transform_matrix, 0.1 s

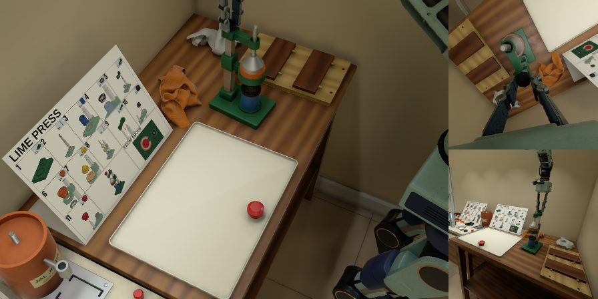R 695 0 301, 0 0 -100, 7 100 0, 29. Base. Camera 34 836 1100, 39 -48 -78, -77 -64 1
matrix: -0.998 0.070 0.001 0.695 0.070 0.998 0.000 0.000 -0.001 0.000 -1.000 0.301; gripper: 0.029
base: 0.000 0.000 0.000

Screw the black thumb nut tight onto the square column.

matrix: -0.853 0.523 0.000 0.696 0.523 0.853 0.000 0.000 -0.001 0.000 -1.000 0.301; gripper: 0.021
